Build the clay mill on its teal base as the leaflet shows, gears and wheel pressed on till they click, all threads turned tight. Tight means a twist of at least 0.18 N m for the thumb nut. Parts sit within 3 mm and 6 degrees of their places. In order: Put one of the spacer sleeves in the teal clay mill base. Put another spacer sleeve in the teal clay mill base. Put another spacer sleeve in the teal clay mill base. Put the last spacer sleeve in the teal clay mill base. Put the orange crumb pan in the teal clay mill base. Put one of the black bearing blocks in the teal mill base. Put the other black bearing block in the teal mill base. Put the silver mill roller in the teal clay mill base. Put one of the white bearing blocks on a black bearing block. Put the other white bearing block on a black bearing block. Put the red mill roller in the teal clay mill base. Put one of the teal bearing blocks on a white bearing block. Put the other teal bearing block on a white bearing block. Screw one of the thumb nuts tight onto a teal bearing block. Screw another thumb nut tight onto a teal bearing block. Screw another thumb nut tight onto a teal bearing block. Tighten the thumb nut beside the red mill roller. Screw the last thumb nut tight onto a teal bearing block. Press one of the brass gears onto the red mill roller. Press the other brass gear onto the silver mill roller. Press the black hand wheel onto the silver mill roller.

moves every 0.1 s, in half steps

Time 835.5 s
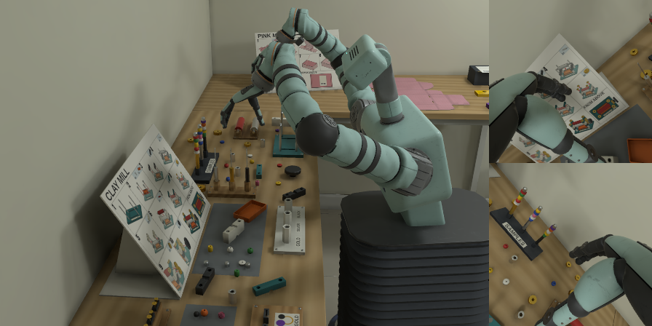C525 R520622686500600500400500499081t513490603i520589604m505590605e591620725 L499625579500600500600500501081t513510603i520411604m505410605e540606511

R504496499 L502498498
hold
Li501500500
L503496496m501500500
Li502500500m502500500
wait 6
Ri501500500
Rm501500500
Ri502500500m502500500
hold
hold
hold
hold
L505498495i500501500
L513498474500502500500t500494501i500509501m500506500
L524500448500504500500t500489501i500514501m500512500
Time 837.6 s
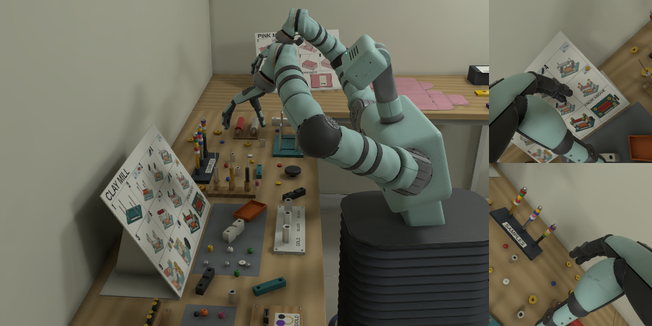C525 R520622686500600499400500499081t513490603i520589604m505590605e591620725 L501625576500600500600500500079t513507604i520417605m505414605e541607509

L535506423500508500500t500488501i500514501m500512500
L541512410500514500500t500488500i500512500m500512500
L542514406500516500500t500489500i500510500m500512500
R502498498 L542516408500518498500t500490500i500503500m500510500
